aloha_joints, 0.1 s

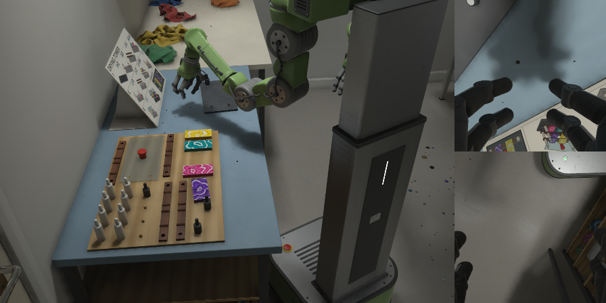R joints 24 -40 64 94 108 161 -5, 338 -311 23, 0 0 -100, 0 100 0, 126, tips 18 -74 147, 18 74 147, -18 74 147, -18 -74 147. L joints 17 3 48 71 129 131 45, 575 359 86, 29 14 -95, -36 93 2, 37, tips 18 26 146, 18 -26 146, -18 -26 146, -18 26 147. Torso joints 669. Base. Camera -884 898 887, 73 -36 -58, -47 -88 -5
[0.295, 0.055, 0.842, 1.245, 2.260, 2.292, 0.786, 0.29, 0.018, 0.026, 0.146, 0.018, -0.026, 0.146, -0.018, -0.026, 0.146, -0.018, 0.026, 0.147, 0.418, -0.697, 1.111, 1.633, 1.894, 2.812, -0.096, 1.00, 0.018, -0.074, 0.147, 0.018, 0.074, 0.147, -0.018, 0.074, 0.147, -0.018, -0.074, 0.147, 0.669, 0.000, 0.000, 0.000]

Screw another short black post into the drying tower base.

[0.430, -0.054, 0.892, 1.335, 2.240, 2.325, 0.742, 0.29, 0.018, 0.026, 0.146, 0.018, -0.026, 0.146, -0.018, -0.026, 0.146, -0.018, 0.027, 0.147, 0.417, -0.696, 1.108, 1.635, 1.894, 2.810, -0.094, 1.00, 0.018, -0.074, 0.147, 0.018, 0.074, 0.147, -0.018, 0.074, 0.147, -0.018, -0.074, 0.147, 0.669, 0.000, 0.000, 0.000]
